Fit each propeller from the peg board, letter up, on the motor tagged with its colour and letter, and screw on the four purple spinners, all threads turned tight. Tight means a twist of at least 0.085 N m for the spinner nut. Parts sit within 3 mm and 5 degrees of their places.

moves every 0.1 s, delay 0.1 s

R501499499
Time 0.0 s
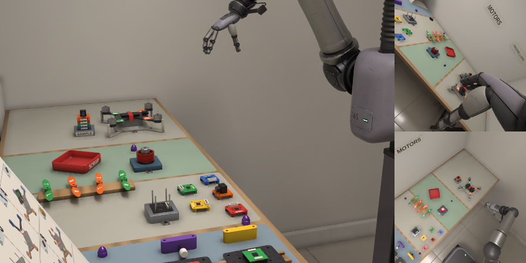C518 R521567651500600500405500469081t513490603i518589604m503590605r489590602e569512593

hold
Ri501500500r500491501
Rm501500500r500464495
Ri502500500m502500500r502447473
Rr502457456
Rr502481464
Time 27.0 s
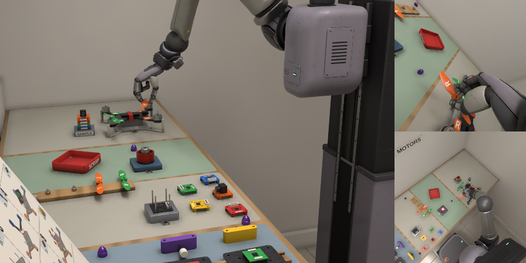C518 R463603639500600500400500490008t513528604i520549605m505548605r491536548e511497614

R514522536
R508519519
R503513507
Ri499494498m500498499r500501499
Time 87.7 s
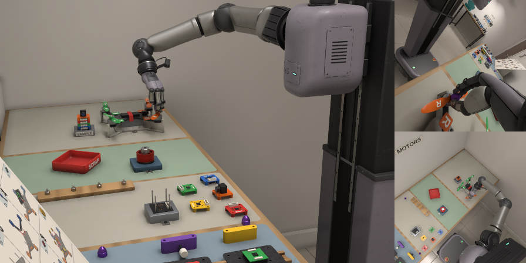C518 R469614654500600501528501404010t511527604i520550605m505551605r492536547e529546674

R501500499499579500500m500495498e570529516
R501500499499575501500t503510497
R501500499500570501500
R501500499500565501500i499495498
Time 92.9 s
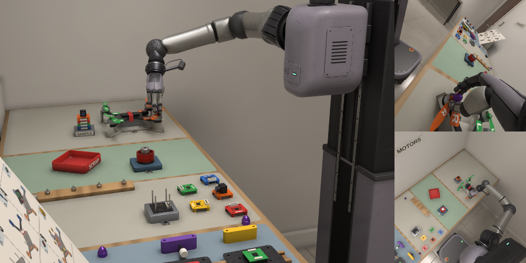C518 R470615654501600501505501400019t513523604i520556606m506555605r492534554e535549677

R499498497499429500500
R499498497499452500500
hold
hold
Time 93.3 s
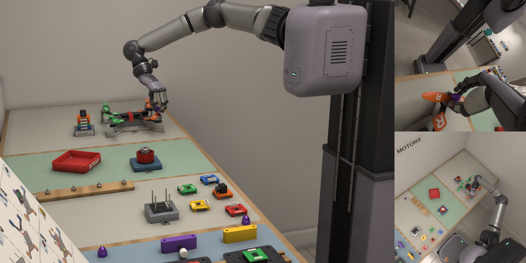C518 R469615654500600500573500432020t513523604i520556606m506556606r492534555e517541666

R501499500500497500500
R501500499
hold
hold
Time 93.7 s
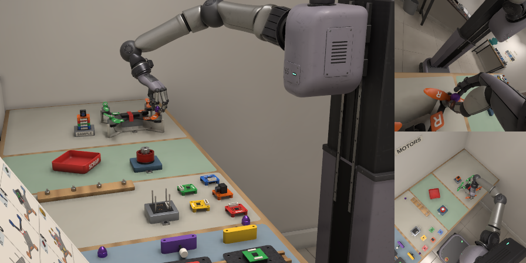C518 R469614654500600500579500438020t513523604i520556606m506556606r492534555e515540665

R501499499
Rt500503500i500496500m500496500
Rt500504500i500495500m500495500
R501499500500501500500t500501500i500499500m500499500
R501498500500504500500t500504499i500499499m500499499
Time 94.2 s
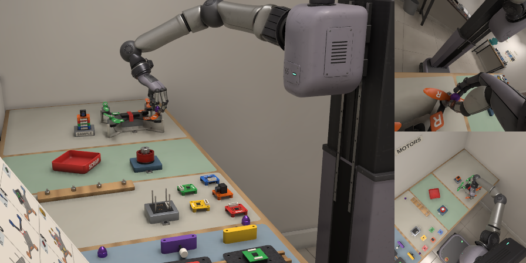C518 R469614654500600500579500438016t513525604i520553606m506553606r492534555e515540665

R501498499500510500500t500508498i500497499m500498498r500500498
R501499499500529500500t501510497i499496499m499496498
R501499499500551500500r500500498
R502499500500568500500t501510497i499495499m500496499r500500498
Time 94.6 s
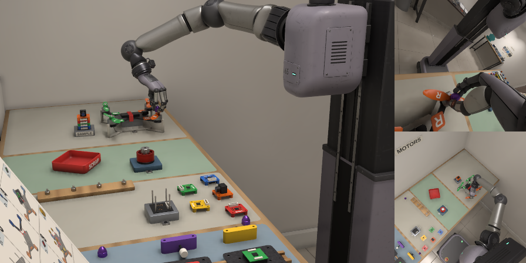C518 R469614654500600500572500430013t513526604i520551605m505552604r492534554e517541667

R502499499500577500500r500500498
R502500498499581500500r500500498e580550532
R501500498499582500500m500494498r500500498
R501499499499581501500m500495498r500500498
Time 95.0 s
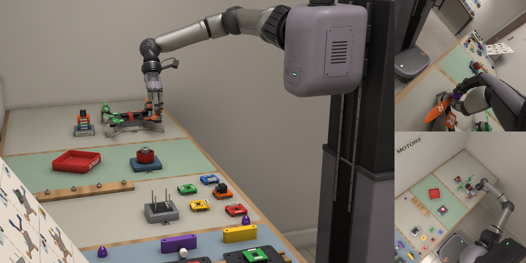C518 R469615654500600501503501400011t511527604i519550605m505552605r492534551e536550677

R501498500500579501500e564527506
R501498500500575501500t504510498r500500498
R501498500500570501500e538510500
R501499500500566502500e527518496
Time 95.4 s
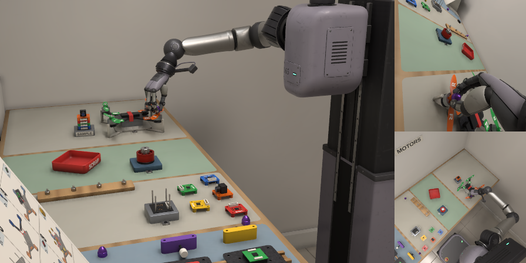C518 R469615654502600501426502432011t511528604i519550605m506552605r492534549e557560681

R500499499500566502500t503508497i499495498m499494498r500501499
R500499499500567502500e501519495
R500499499501570501500
R500499499501573501500e466502498
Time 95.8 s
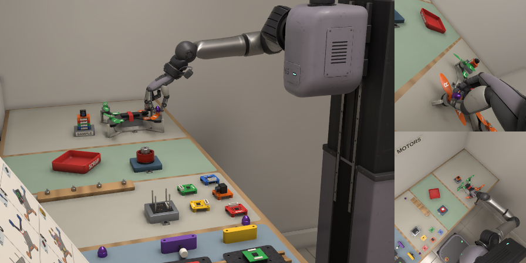C518 R469615654502600500400502497011t512529604i520552605m505553605r492535548e563565680

R500499499502574501500t502507498i499493498r499501499e450491498
R500499499502574501500
R500499499502571500500
R501498501503567500500
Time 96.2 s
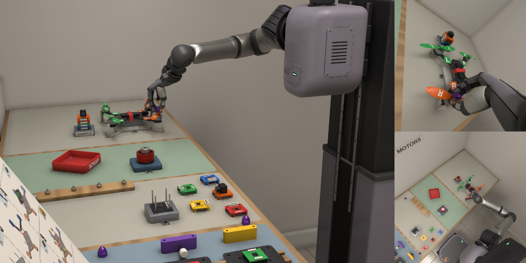C518 R469615653501600497427503568011t512529603i520551605m505553605r491536547e550564679

R502498504504563499500t502505499m500493498
R504497504504562499500i499495498m500491497
R503497503503568499500m500490496
R503498500502567499500t498506498i499496498m500492497e455476464
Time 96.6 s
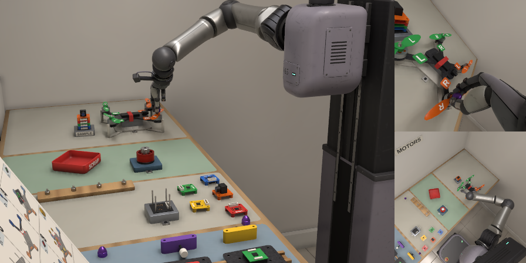C518 R468615654500600498487502599010t515529604i520550605m505553605r491536547e527540673

R503498498502549499500t497508498i499497499m500495498
R503498497501528499500t497509497
hold
R503498498
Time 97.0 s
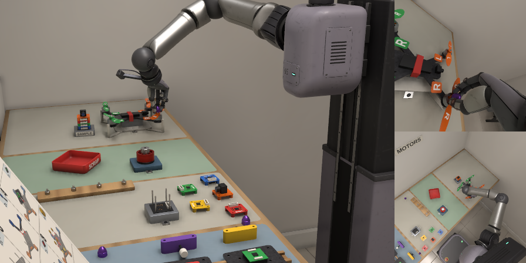C518 R468615654499600499544501590010t515528604i519550605m505552605r491536547e516534664

hold
hold
Rt498505498i500498499m500496498
R503498499501498499500t499501500i500499500m500499500
R503498499501494499500t500499500i500501500m500501500
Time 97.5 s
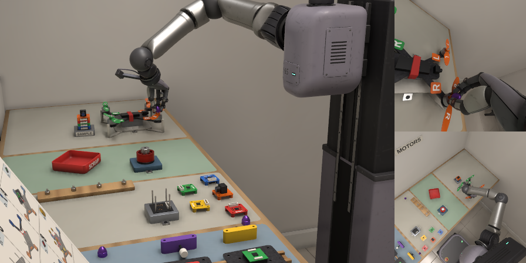C518 R468615654499600499547501588011t515528604i520550605m505552605r491536547e515534664

R503498499501485499500t500498500i500502500m500502500
R502499499500465499500t500498500i500502500m500503500
R502499500500446500500m500502500e535515529
R502499500500438500500
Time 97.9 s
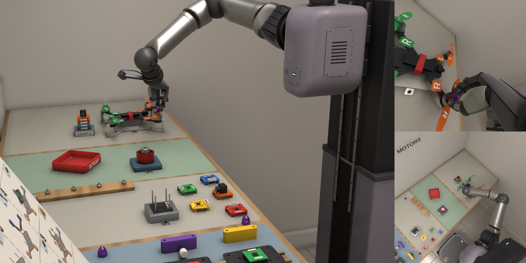C518 R469615654500600500528500596016t515525604i520553605m505555605r491536547e517533665

R501500498500439500500
R500500495500442500500e567582531
R500501494500437501500t499502499e576590520
R500499498501431501500i500501500e580578509
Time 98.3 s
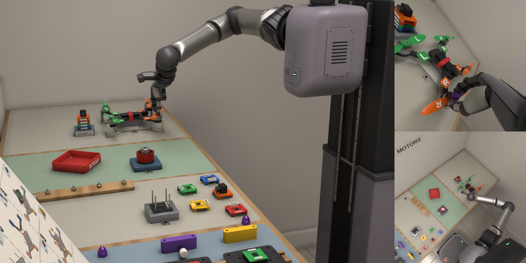C518 R469615653501600498462502593018t516524604i520554605m505555605r491536547e533548676

R502498503502425502500
R503496505502422503500m500497499
R502497505502423503500m500497499
R501497504501427503500m500497499
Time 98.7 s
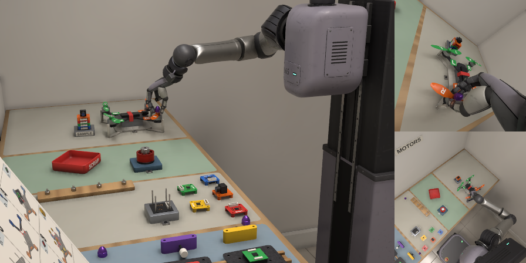C518 R469615653503600498407503537018t515525604i520554605m505557606r491536547e556568679

R499497503501430503500m500497499
R499497501500433503500m500497499
R498497500500433502500i499499500m500497499e482489503
R499498499499429502500
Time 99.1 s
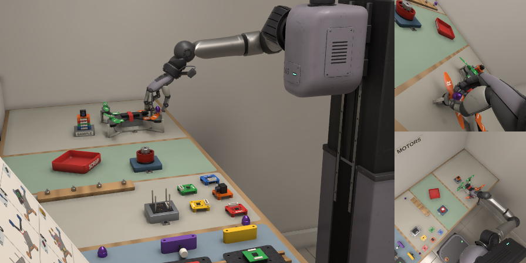C518 R470615654502600500407502463017t515525604i520555605m505555605r491536547e562564680

R499498498499424501500
R499498498498420501500i500499499
R499497498498418501500i500499499
R499495499498418501500
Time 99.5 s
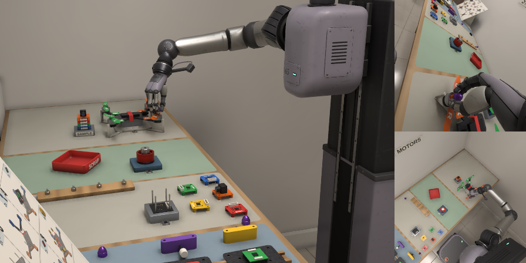C518 R470616654502600501463502407016t515525604i519553605m505554605r491536547e550560680

R499495500498419501500
R498495500498419501500m500501500
R498497498498423501500i500501501
R498498497498443500500m500501500
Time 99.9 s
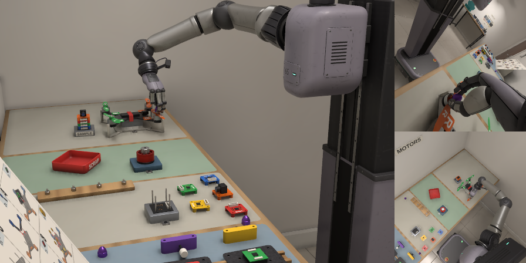C518 R469615655500600502548501413016t515525604i519553604m505555605r491536547e525543672

R500499497498466500500t499499500r500499502
Rt499499501r500499503
Rt499499501r500499503
R501499499
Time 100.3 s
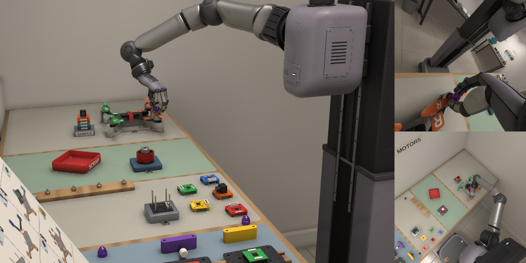C518 R469615654500600499578500438018t515524604i519554605m505555605r491535549e515539664

hold
Rt498504500i501496500m500497500r501499506
R500499499501500500500m500496500
R500498499501501500500t499501500m500496500
R500498499501504500500t500504499i500500499m500501500r500500501
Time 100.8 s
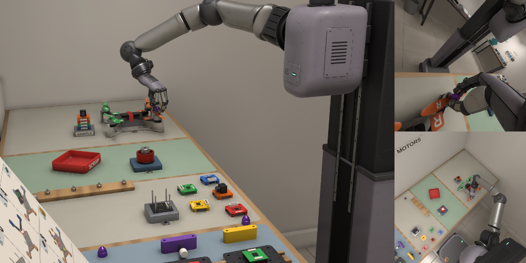C518 R469615654500600500579500438015t513525605i520552605m505553605r492534554e514539664

R500498499500511500500t500508498i499498499m500500499r500500498
R501499499500532500500t500505498i499499499m500501499
R501499500500553500500t500505499i499497500m500499500r500500497
R502499499500570500500
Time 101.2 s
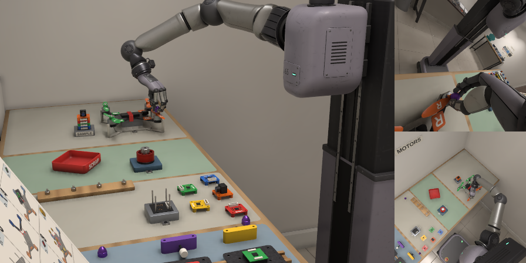C518 R469614654500600500571500430013t513527604i520552605m505553604r492534554e516539666

R502499498500578500500m500498500r500500498e576551541
R501501496499581500500t501505499i499496499m500496499r500500498
R499500497499582501500t501506498m500495498r500500498
R499499498499582501500t502508498i500497499r500500498
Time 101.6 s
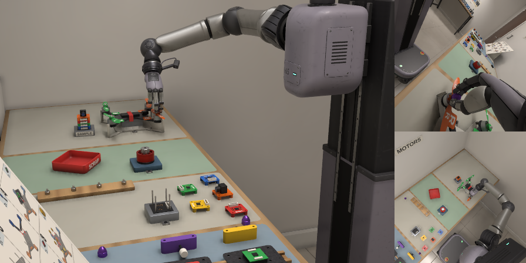C518 R469615654501600502501502400012t512527604i519550605m505553605r492534551e537551678

R499498500500581501500t502511497r500501498
R500498500500577501500i500497499m500496499e551515501
R500498500500572502500t501512497i499496499m500495499r500501498e537513498
R499498499499569502500t501510497m500494498
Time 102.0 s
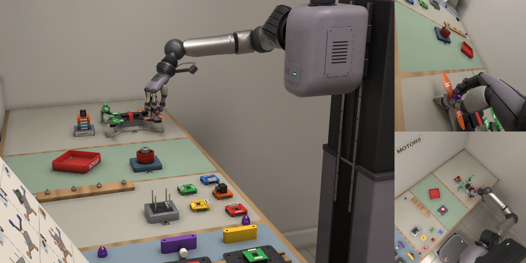C518 R469615654502600502424502435011t513528604i520550605m505553605r492535549e557564680

R499498499499568502500e510513496
R499499499500569502500t501507498i499496499m499494498r499501499
R499499500500573502500t501505498i499497499m499495498
R499499500501577502500t501504499r500501500
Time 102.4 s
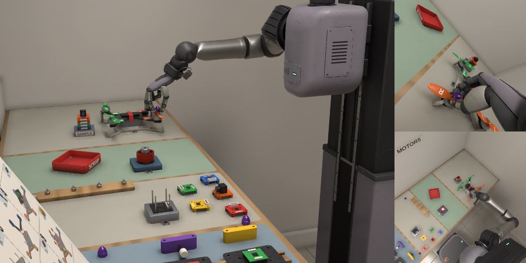C518 R469615653502600500400502502010t513529604i520551606m505553605r492535547e562567679

R499499500501578501500t501503499m500496498r500500501e441480499
R500499499501575501500t501506498i499495498m500494497
R501498501502570501500t501508498i499495498m500492497
R503497504503565500500m500490496e421411479
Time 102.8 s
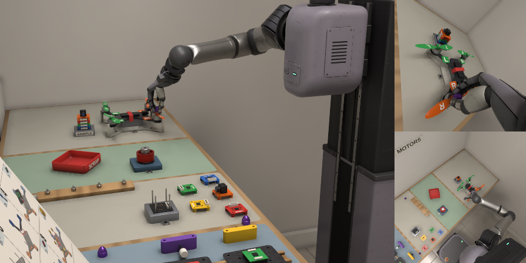C518 R468615653501600497433503574010t513530604i520549605m505555605r491536548e547563679

R504496506504561499500m500490497r500500499
R504497504503564499500i500499500m500488496
R504498501502570499500t496506498
R504498499501561499500m500493497
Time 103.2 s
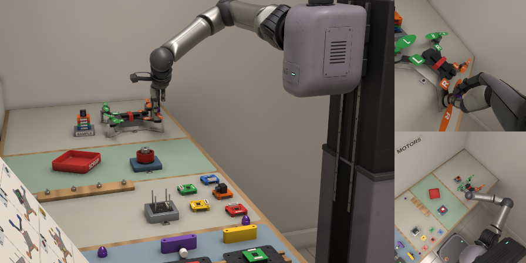C518 R468615654500600499494501600008t517530604i520548604m505553605r491536547e525538672

R503498497501541499500t494506498i500499500m500496498
Rt494504498i500501500m500497498
R504498497t495503499i500502501m499497499r500500501
R504498498500503499500t496502499m499497499r500499502
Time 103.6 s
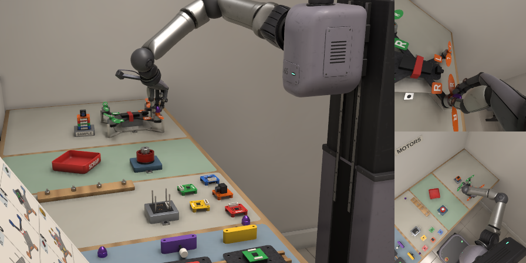C518 R468615654499600501544500590009t515529604i520548605m506553605r491536547e515533663

Rt496505498i500499499m499495498
Rt496507498i499496499m500495498r500500501
Rt500504499i500498499m500498499
Rt502500500i500500501m500501500r500501499
R502498499500496499500t502499500i500502500m500503500r500500499
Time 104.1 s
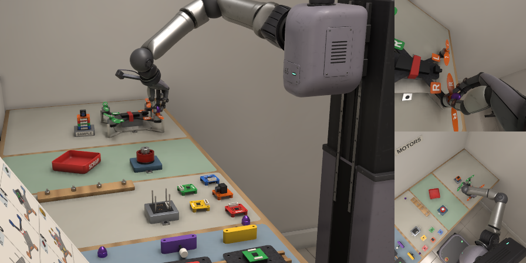C518 R469615654500600501547500588011t513527604i520551606m505552604r491535549e514533663

R501499499500491500500t501497500i499503500m500504501
R501499499500474500500t500497500i499503500m500504501e514505513
R501499500499453500500i500502500m500501500
R501499500499440499500t499499500i500503500r500499503
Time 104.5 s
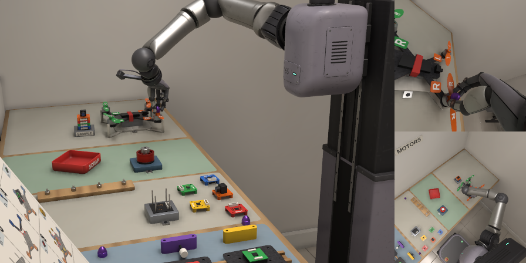C518 R469615654500600501538500592018t515524605i520554606m505556605r491535548e516533664

R501499499500437500500i500501500r500499505
R501500495500440500500t499500500e564573535
R500501493500438501500t498500500e574588526
R500500496500432501500r500500502
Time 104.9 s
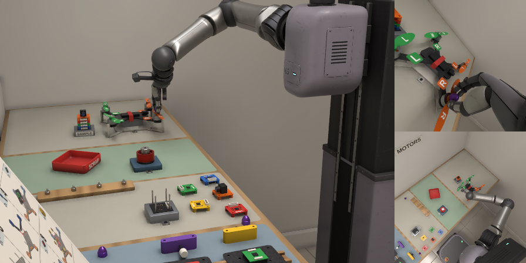C518 R469615654501600499475501597020t514523605i520556606m505555605r491534552e531544675

R501498502501426501500i500500499
R502497505502422502500m501497500
R502497505502422503500
R501497504502426503500m500497500e537501501
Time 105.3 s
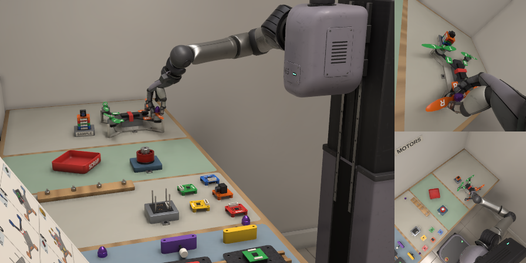C518 R469615652503600498415503552021t513523605i520555605m505557605r491534554e554566679

R500497503501429503500e517493502
R499497502500431503500m500497499
R498497501500431502500
R498498500499428502500e471490502
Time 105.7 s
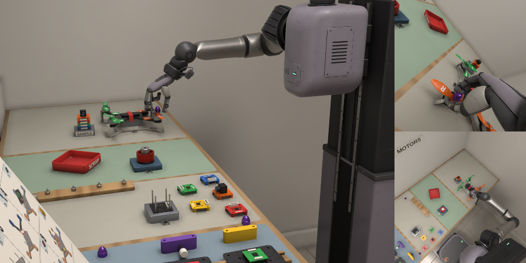C518 R470615654503600500403503476021t513523605i520556605m505556606r491534554e563565679

R499498498499424501500
R499498497498420501500
R499497497498418501500
R499495499497418501500
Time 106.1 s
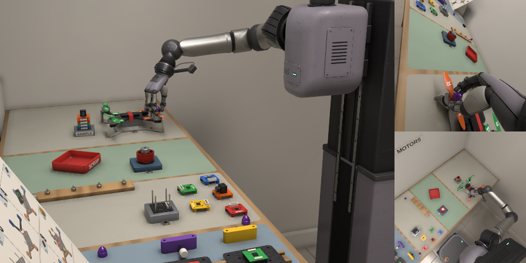C518 R470616654502600502450503414020t513523605i520556605m505555605r491534554e551561680

R499494501498419501500m500501500
R498495501498419501500r500499501
R498496498498421501500
R498498496498438500500
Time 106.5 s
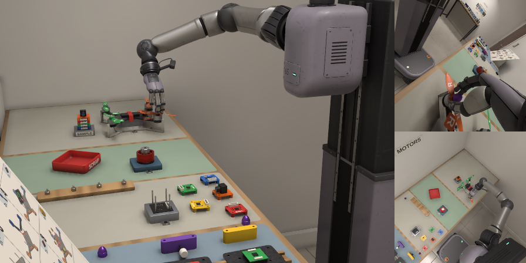C518 R470615655501600502535501406020t513522605i520556605m506555605r491534554e526543673

R499499496498462500500
hold
R501499499500494500500
Rr500500501
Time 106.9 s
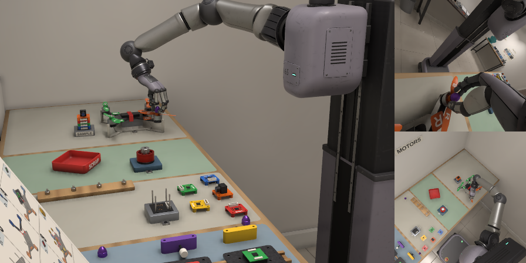C518 R469615654500600500578500437020t513522605i520556605m506555605r491533555e514538664

hold
Rt500504499i500499500m500498500
Rt500505499i500496500m500495500
Rt500505500
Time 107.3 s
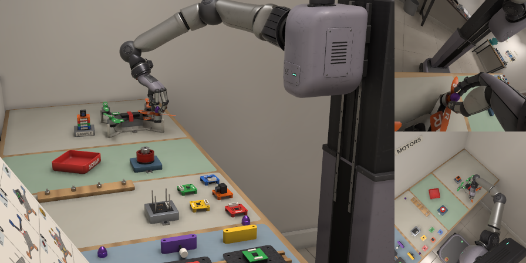C518 R469615654500600500579500438019t513523605i520556605m506555605r491533556e514538664

R501499499500503500500t500499500i500496500
R501499499500508500500t500503499i500501500m500500499r500500499
R501499500500527501500t501508497i500499499m500498498r500500498
R501499500500549501500t501512497i499498499m499497498r500500497
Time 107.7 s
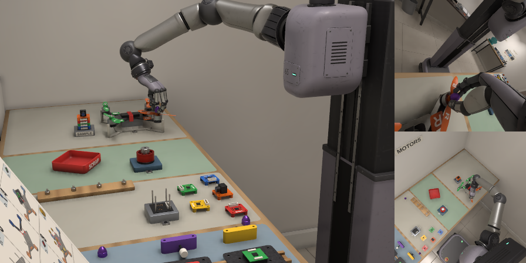C518 R469615654500600500577500436014t513525604i520552605m506551605r491533556e514538664

R502499501500568500500t501508498
R503499499500577500500t501507498i499497499m500496499r500500498e575550543
R502500497499580500500t502507498i500496499m500494498r500500498
R501500497499582501500r500500498
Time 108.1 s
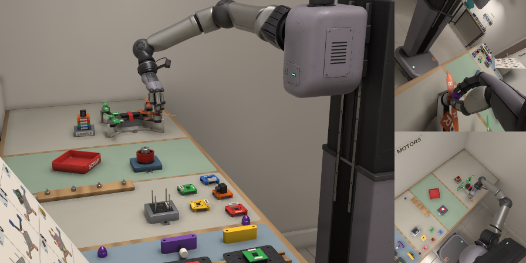C518 R469615655500600502527502404012t512528604i519553605m505553605r491533553e528544674

R500499498499582501500r500500498
R501498500500582501500t503510497i500499500m500496499r500500498
R501498500500579501500m500497499r500501498e555519501
R501498500500575502500e542515498
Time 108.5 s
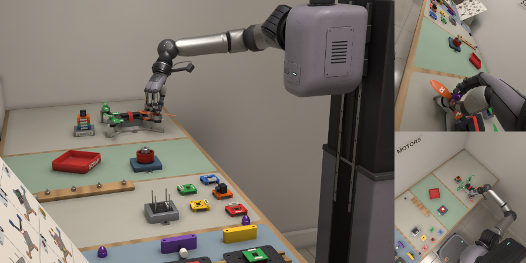C518 R469615654502600501443502418011t511527604i520550604m505551604r491533550e552563680

R501498499500572502500
R500498499500571502500t503507498i499497499m500494498r500501498e513514496
R500499498500572502500
R499499498501575502500
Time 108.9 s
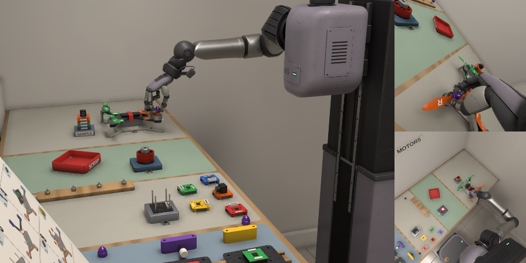C518 R469615654503600500402503483011t512529603i520552605m505553605r491535548e563567679

R499499498501578502500e460497499
R499498498502576502500
R500499498502573502500
R500498499503565501500
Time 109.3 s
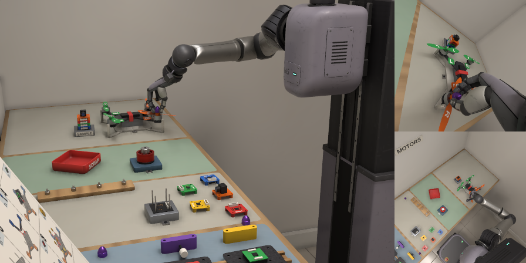C518 R469615653502600498420503559011t513529603i520552605m505553605r491535547e553568678

R501497502504556500500t501505499m500493498r500501500e428409487
R503496505504548500500t499503499
R504496504503543500500m499487495
R503497502502545500500t497504499m499489495
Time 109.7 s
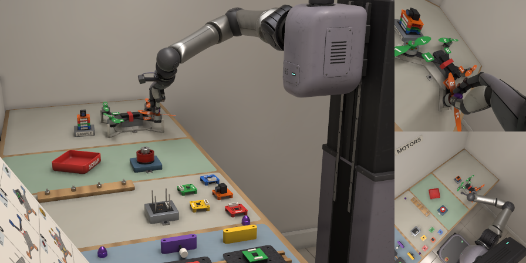C518 R468615653500600499471501596010t515530603i519551604m506555606r491536547e531545676

R503498501501555500500t497506498
R502498499501560499500t497508498m500493497
R501499497501547499500t497510497m500496499
hold
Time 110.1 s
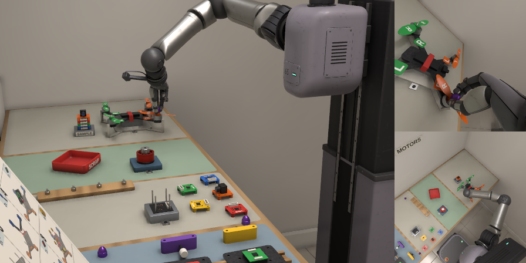C518 R469615654500600500525500597011t514526604i519551604m505549604r491536547e518533666

R501499498
hold
hold
hold
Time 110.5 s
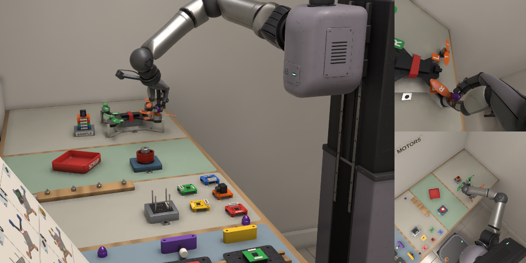C518 R469615654500600500547500588011t512527604i519551605m505551605r491536547e514532663

Rt500506498i500498499m500497498
R502499499500499500500t500501500i500499500m500499500
R502499499500494500500t500499500i500501500m500501500
R502499499500485500500t500498500i500503500m500502500
R501499500500466500500t500498500m500502500e518506517
